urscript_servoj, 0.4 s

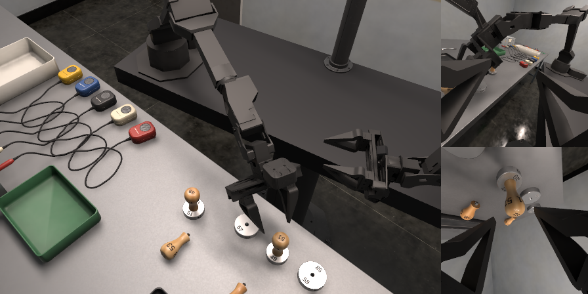R joints 56 44 62 0 31 0, 438 94 98, 38 56 -73, -83 56 0, 56. L joints 44 6 149 152 69 11, 286 129 179, 35 -94 1, -94 -35 0, 66. Camera 796 194 756, -54 -35 -76, -53 85 -1
servoj([0.9803, 0.7765, 1.0796, 0.0007, 0.5394, 0.0031]) # right
rq_move(39) # right
servoj([0.7681, 0.1127, 2.6080, 2.6602, 1.1996, 0.1875]) # left
rq_move(0) # left

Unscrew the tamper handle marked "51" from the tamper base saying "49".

servoj([0.9812, 0.8244, 1.0263, 0.0007, 0.5382, 0.0031]) # right
rq_move(38) # right
